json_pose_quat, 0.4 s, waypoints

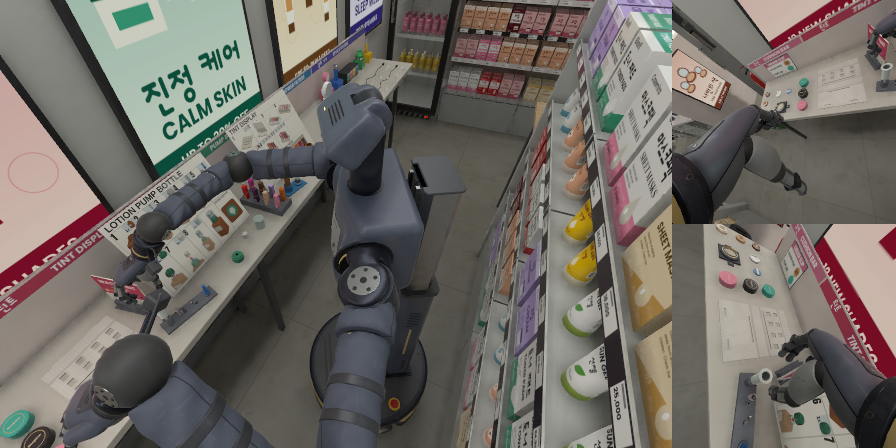R 638 57 1000, 0 -1 -100, 93 37 0, 48, tips 15 16 124, 24 78 125, 6 78 125, -10 40 66, -22 39 60. L 466 394 1183, 0 0 -100, -100 0 0, 96, tips 15 12 123, 21 -106 124, 4 -106 125, -13 -107 122, -28 -104 102. Base. Camera 143 551 1731, -3 -69 -72, -100 7 -3
{"right": {"position": [0.638, 0.057, 1.000], "rotation": [0.001, 0.563, 0.827, -0.003], "gripper": 0.048, "thumb": [0.015, 0.016, 0.124], "index": [0.024, 0.078, 0.125], "middle": [0.006, 0.078, 0.125], "ring": [-0.010, 0.040, 0.066], "little": [-0.022, 0.039, 0.060]}, "left": {"position": [0.466, 0.394, 1.183], "rotation": [0.000, -0.707, 0.707, 0.000], "gripper": 0.096, "thumb": [0.015, 0.012, 0.123], "index": [0.021, -0.106, 0.124], "middle": [0.004, -0.106, 0.125], "ring": [-0.013, -0.107, 0.122], "little": [-0.028, -0.104, 0.102]}, "base": [0.000, 0.000, 0.000]}

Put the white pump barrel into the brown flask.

{"right": {"position": [0.638, 0.058, 0.990], "rotation": [0.002, 0.564, 0.826, 0.000], "thumb": [0.015, 0.015, 0.124], "index": [0.024, 0.079, 0.126], "middle": [0.006, 0.079, 0.125], "ring": [-0.010, 0.040, 0.067]}}
